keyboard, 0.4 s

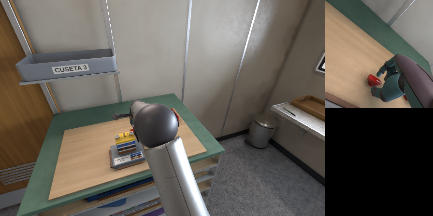R -155 585 671, 0 100 0, -34 0 94, 15, tips 15 26 125, 15 69 126, 6 43 74, -10 40 66, -21 39 60. Base. Camera 626, 0 55 84, 100 0 0

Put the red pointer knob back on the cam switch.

> x12 thumb -1 5 0 index 0 -5 0
